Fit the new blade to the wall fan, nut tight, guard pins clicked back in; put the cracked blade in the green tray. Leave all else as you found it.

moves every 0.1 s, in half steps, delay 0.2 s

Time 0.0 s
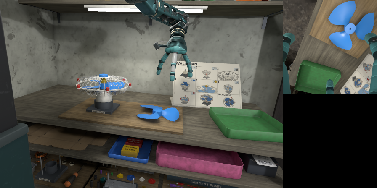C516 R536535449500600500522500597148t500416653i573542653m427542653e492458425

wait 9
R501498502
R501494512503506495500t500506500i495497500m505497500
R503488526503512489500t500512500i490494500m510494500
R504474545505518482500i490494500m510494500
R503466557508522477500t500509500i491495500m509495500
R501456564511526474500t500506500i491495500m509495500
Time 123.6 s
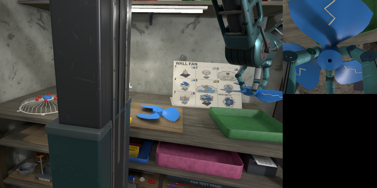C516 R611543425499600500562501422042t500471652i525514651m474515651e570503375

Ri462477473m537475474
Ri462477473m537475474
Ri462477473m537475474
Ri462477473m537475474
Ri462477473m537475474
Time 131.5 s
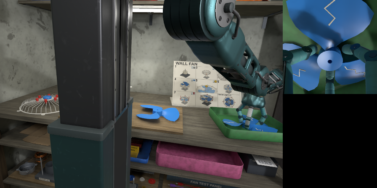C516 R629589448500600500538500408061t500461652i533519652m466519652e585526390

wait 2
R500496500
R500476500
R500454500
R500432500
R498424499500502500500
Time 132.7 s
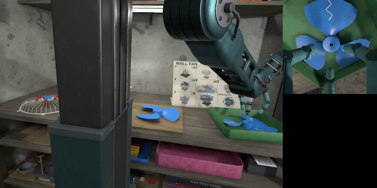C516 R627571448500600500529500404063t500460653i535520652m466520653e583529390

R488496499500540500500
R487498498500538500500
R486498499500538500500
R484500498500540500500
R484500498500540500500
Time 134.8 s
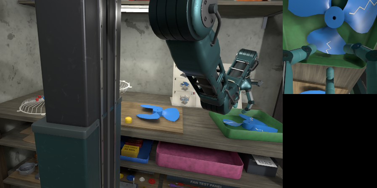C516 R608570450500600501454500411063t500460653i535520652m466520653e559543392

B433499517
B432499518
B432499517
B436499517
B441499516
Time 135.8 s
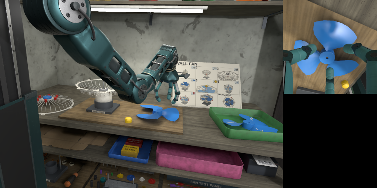C516 R532570470500600500465500406063t500460653i535520652m466520653e491543406

hold
hold
R499520499 B500500500
R491536497
R489550494
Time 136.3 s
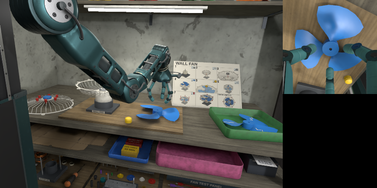C516 R526570471500600500466500406063t500460653i535520652m466520653e485543407

R493552496500502500500
R497550497
R501540499
R500528500
R499516499
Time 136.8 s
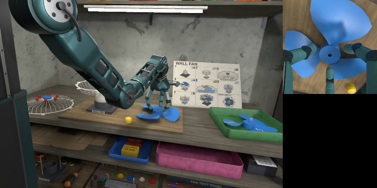C516 R524582470500600500465500406063t500460653i535520652m466520653e482548404

R499508499
hold
hold
Rt500502500i499500501m502499500
Rt500506500i496498501m504497500
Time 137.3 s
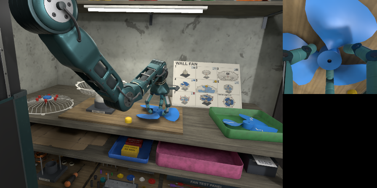C516 R524586470500600500465500406063t500460653i534520652m466520653e482549403

hold
Rt500506500i495497500m504497500
Rt500506500i495497500m504497500
Rt500506500i495497500m501500500
Rt500506500i495497500
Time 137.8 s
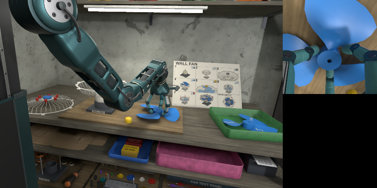C516 R524586470500600500465500406053t500467653i531518653m470518653e482549403

Rt500501500i495497500
Ri495497500
Rt500502499i499499499
Rt500514495i486492494m515491495
Rt500527488i471483483m531482484
Rt500536479i460477470m542475471
Rt500535480
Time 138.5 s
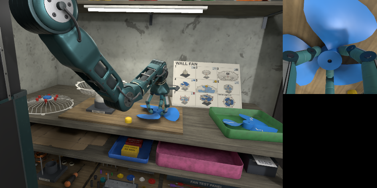C516 R524586470500600500465500406046t500471653i526515653m469518653e482550403

Rm541476472
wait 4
R500498500
hold
hold
R497498500
hold
R500498500
R500490500
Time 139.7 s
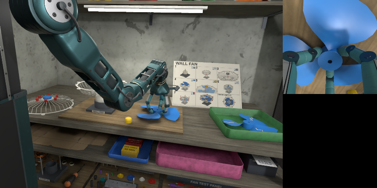C516 R524586470500600500465500406041t500473652i524514652m472516652e482550403

R500482500
R500476500
R500474500
R500474500
R500478500
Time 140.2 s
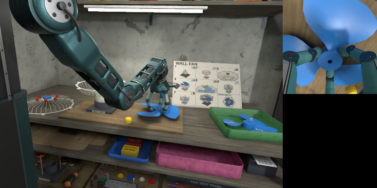C516 R524583470500600500465500406041t500473652i524514652m472516652e482549403

R500486500
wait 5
R500500500
hold
hold
hold
R499496499
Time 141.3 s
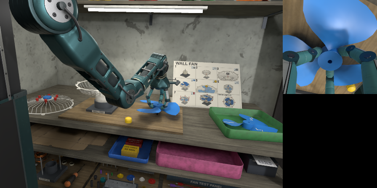C516 R524579470500600500465500406041t500473652i524514652m472516652e483547404

R499486499e500486500
R500474500e500472500
R500464500e500460500
R499456499e500456500
R500446500e501452501
R500442500t500534481i461478472m540475472e503452503
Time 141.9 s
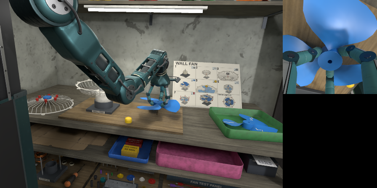C516 R524575470500600500465500406041t500473652i524514652m472516652e483543404

R501450499m540475472e503454503
R501456499m540475472e501456501
R500456500m540475472e500456500
R500454500m540475472e500456500
R500454500m540475472e501456501
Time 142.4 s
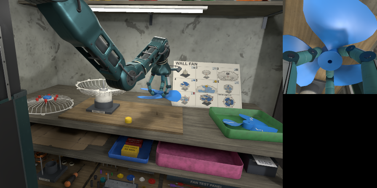C516 R524561470500600500465500406041t500473652i524514652m472516652e483530405

R499458499m540475472e500458500
R500458500m540475472e500458500
R500458500m540475472e500458500
R500460500m540475472e500458500
R499456499m540475472e500456500
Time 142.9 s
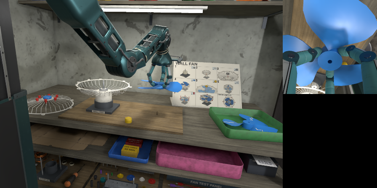C516 R524550470500600500465500406041t500473652i524514652m472516652e483519405

R499456499m540475472e500456500
R500454500m540475472e501456501
R500458500m540475472e501458501
R500458500m540475472e501458501
R500462500m540475472e500460500
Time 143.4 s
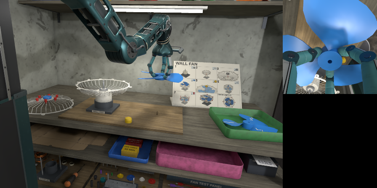C516 R524538470500600500465500406041t500473652i524514652m472516652e483508405

R500470500m540475472e500462497
R499482499m540475472e499474496
R499492499m540475472
Rm540475472
Rm540475472
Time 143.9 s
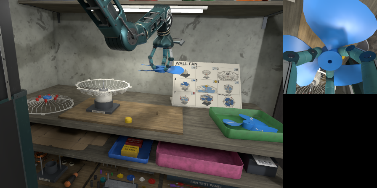C516 R524530470500600500465500406041t500473652i524514652m472516652e483498404

Rm540475472
Rm540475472
R500500494m540475472
R497510477m540475472
R494522455m540475472
R492534434m540475472
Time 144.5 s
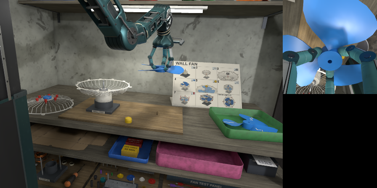C516 R524530470500600500465500406041t500473652i524514652m472516652e483498404

R491540421m540475472
R489542422m540475472
R491534435m540474472
R493524456m540474472
R494512477m540474472
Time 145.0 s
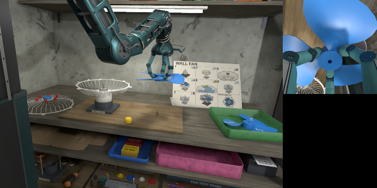C516 R522538456500600500465500406041t500473652i524514652m472516652e478509391

R499506493m540474472
Rm540474472
R501500499m540474472
Rm540474472
Rm540474472
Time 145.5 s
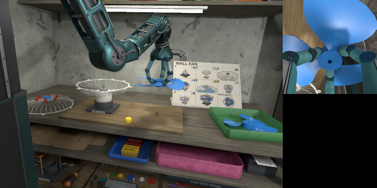C516 R521543448500600500465500406041t500473652i524514652m472516652e475513386

Rm540474472
Rm540474472 B500500504
Rm540474472 B500500515
Rm540474472 B500500529
R497498503500498500500m540474472 B500500543
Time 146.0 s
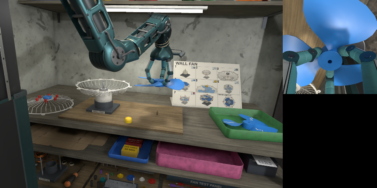C516 R521543448500600500465500406041t500473652i524514652m472516652e475513386

Rm540474472 B500500554
Rm540474472 B500500564
Rm540474472 B500500570
Rm540474472 B500500575
Rm540474472 B500500578
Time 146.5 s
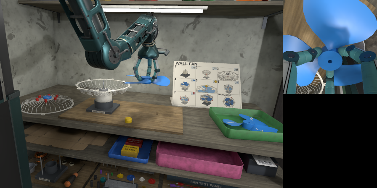C516 R504542462500600500482500402041t500473652i524514652m472516652e470513393

R498498501m540474472 B500500577
Rm540474472 B500500574
Rm540474472 B500500568
R501500497m540474472 B500500560
Rm540474472 B500500550
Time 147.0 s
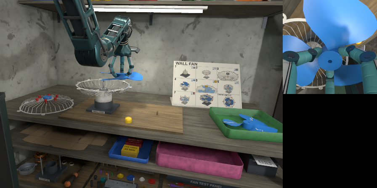C516 R472542479500600500509500400041t500473652i524514652m472516652e457512404

Rm540474472 B500500538
R502498500m540474472 B500500525
R504498499m540474472 B500500511
Rm540474472
Rm540474472
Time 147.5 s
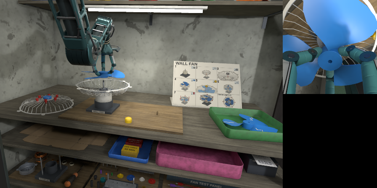C516 R451542484500600500526500403041t500473652i524514652m472516652e449513408

Rm540474471
Rm540474471
Rm540474471
Rm539474472
Rm539474472
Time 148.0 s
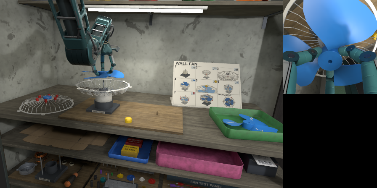C516 R451542484500600500526500404041t500473652i524514652m472516652e449513408

Rm539474472
Rm539474472
Rm539474471
R500500500m539474471
R502504502m539474472
R502506502m539474472
R502506502m539474472
Rm539474472
Rm539474472
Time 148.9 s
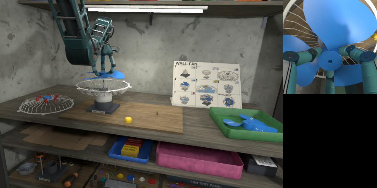C516 R451543485500600500526500403041t500473652i524514652m472516652e449513408

Rm539474472
Rm539474472
Rm539474472
R502504500m539474472
R502512502m539474472
R502518502m539473472
R502516502m539473472
R502512500m539473472
